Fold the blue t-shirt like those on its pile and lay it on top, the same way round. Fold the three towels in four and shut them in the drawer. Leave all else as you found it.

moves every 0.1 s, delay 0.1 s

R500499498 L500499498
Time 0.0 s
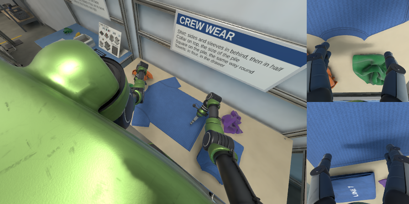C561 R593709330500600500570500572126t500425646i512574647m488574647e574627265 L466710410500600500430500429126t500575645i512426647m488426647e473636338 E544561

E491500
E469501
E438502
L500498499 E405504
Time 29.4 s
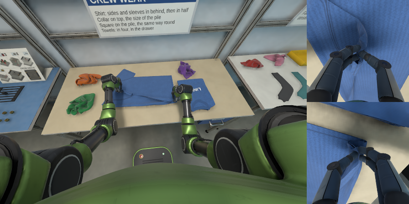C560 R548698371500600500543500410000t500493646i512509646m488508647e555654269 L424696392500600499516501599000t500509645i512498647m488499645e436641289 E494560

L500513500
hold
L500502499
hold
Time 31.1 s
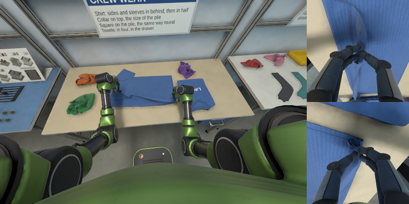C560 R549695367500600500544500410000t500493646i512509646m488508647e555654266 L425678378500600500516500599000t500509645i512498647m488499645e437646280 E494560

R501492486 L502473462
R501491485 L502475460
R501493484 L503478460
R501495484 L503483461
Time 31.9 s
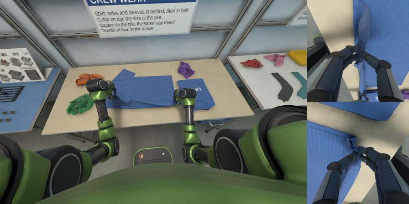C560 R549691358500600500544500410000t500493646i512509646m488508647e555655258 L426665354500600500516500599000t500509645i512498647m488499645e439652265 E494560

R501502483 L501498475
R501502489499500500500 L501499483498501500500
R501501494497500500500 L500499493496501500500
R500500500494500500500 L500501505493500499500
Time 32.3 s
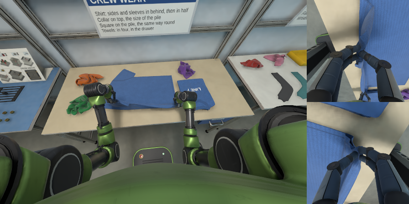C560 R550692353500600499544499410000t500493646i512509646m488508647e555656253 L427665347500600499516501599000t500509645i512498647m488499645e440654259 E494560

R500500505492500499500 L499502515492500499500
R499500508491500499500 L499503523491500499500
R499500509490500499500 L499503526491500499500
R500499508491500499500 L498504526491500499500
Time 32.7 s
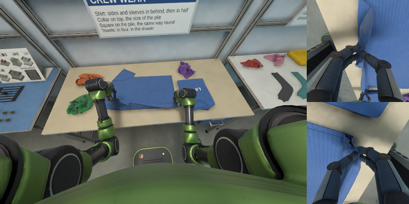C560 R549692354501600491543491410000t500493646i512509646m488508647e555655258 L427666352501599490516510598000t500509645i512498647m488499645e439652265 E494560

R500499507491500499500 L498504524491500499500
R500499506492500499500 L499505522492500499500
R499500506492500499500 L499506520492500499500
R500500506492500499500 L499507518493500499500
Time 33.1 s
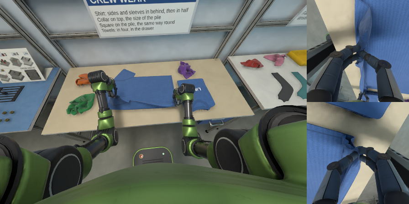C560 R549692356502598480543481412000t500493646i512509647m488508647e555654267 L426668360503598479517520597000t500509645i512498647m488499645e437648277 E494560

R500500506493500500500 L499508517493500500500
R500501505493500500500 L499508516493500500500
R500501505494500500500 L499508514494500500500
R500501504494500499500 L499508513494500499500
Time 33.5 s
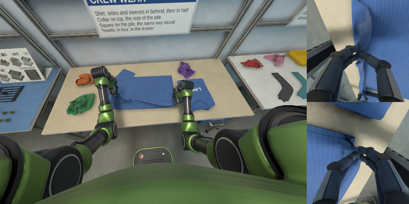C560 R549693358503596472543474414000t500493646i512509647m488508647e555653273 L426671365503596471517528594000t500509644i512498647m488499645e436644285 E494560

R499501504495500499500 L499508511495500499500
R499500502496500499500 L500505507
L500502503
hold
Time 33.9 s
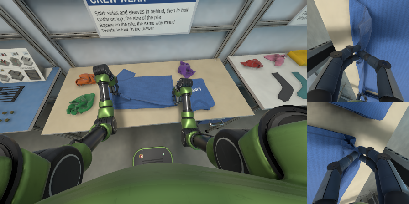C560 R549693359504594467543469415000t500493646i512509647m488508647e555652278 L425673369504594466517533593000t500508644i512498647m488500645e435640290 E494560

hold
hold
hold
hold
B501500500
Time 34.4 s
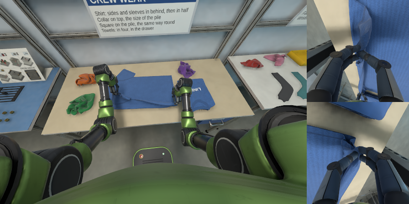C560 R549693360504594466543468416000t500493646i512509647m488508647e555652278 L425673369504594466517533593000t500508644i512498647m488500645e435640290 E494560

R501500497 L500500497 B502500500
R501500495 L500500496 B503500500
R501500494 L501500494 B505500500
R501499492 L501499492 B506500500
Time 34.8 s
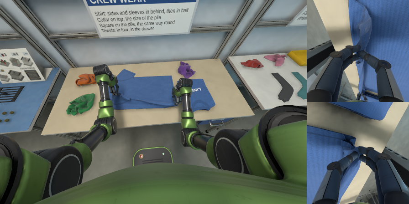C560 R549693359504594466543468416000t500493646i512509647m488508647e555652278 L425673368504594466517533593000t500508644i512498647m488500645e435641290 E494560

R501499491 L501499490 B507500500
R501499489 L501499489 B508500500
R501499487 L501499487 B510500500
R501500486 L501499486 B510500500
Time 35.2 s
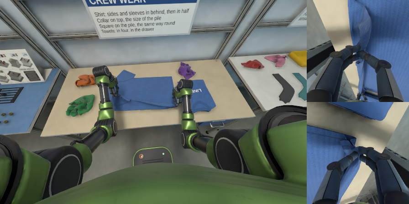C560 R549693356504594466543468416000t500493646i512509647m488508647e555652275 L426673366504594466517533593000t500508644i512498647m488500645e436642287 E494560

R501500485 L501500485 B511500500
R502499484 L501499484 B512500500
R502499483 L502499482 B513501499
R502500482 L502499481 B514501499
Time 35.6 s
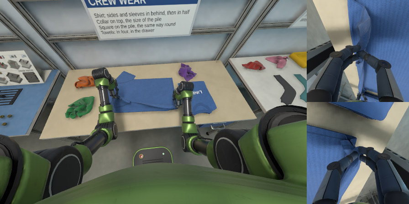C560 R550693351504594466543468416000t500493646i512509647m488508647e555653271 L426673361504594466517533593000t500508644i512498647m488500645e436644283 E494560

R502499481 L502499480 B515500500
R502500480 L502500480 B515500500
R502499480 L502500479 B515500500
R502500478 L502499478 B516500500
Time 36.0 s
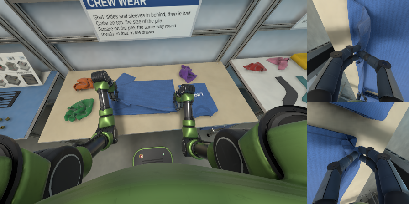C560 R551693345504594466543468416000t500493646i512509647m488508647e555654265 L427673355504594466517533593000t500508644i512498647m488500645e437647278 E494560

R502499478 L502499477 B517500500
R502500478 L502499478 B517500500
R502500478 L502500478 B516500500
R502500477 L502499477 B516501500
